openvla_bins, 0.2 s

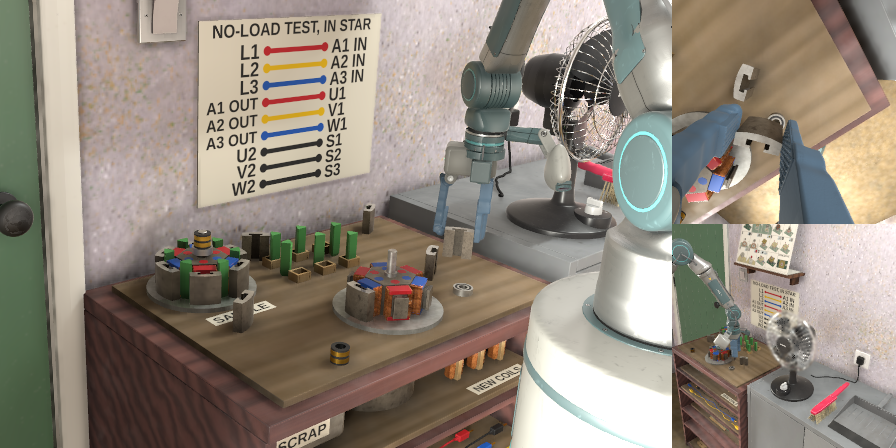R 230 14 1462, -5 94 34, 98 11 -16, 47. Camera 604, 6 -94 -34

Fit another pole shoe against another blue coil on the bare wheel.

91 121 120 131 101 119 105
